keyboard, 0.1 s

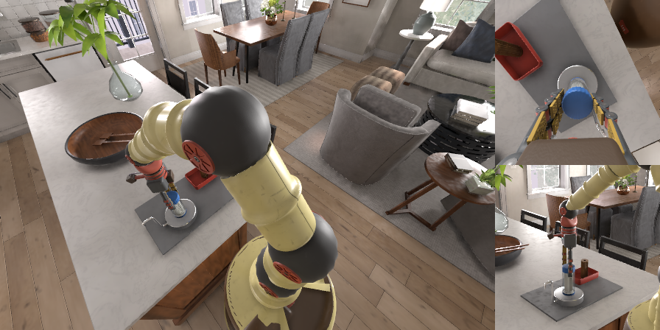R -305 672 374, 0 100 0, 24 0 -97, 56. Camera 834, 0 77 63, 100 0 0

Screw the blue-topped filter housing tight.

> e4 x9
